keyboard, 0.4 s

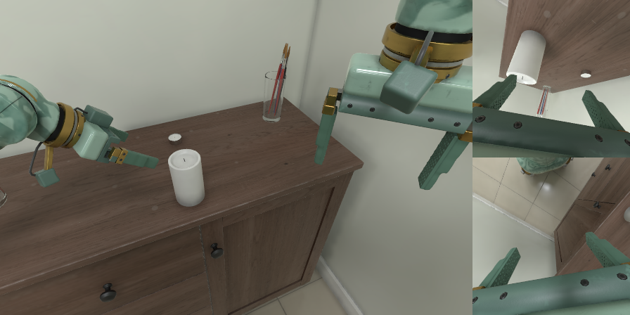R 165 213 237, 0 100 0, -93 0 36, 110. L -203 325 411, 51 71 49, -70 1 71, 110. Camera 473, 0 65 76, 100 0 0

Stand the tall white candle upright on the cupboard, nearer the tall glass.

L> d36 f10 w1
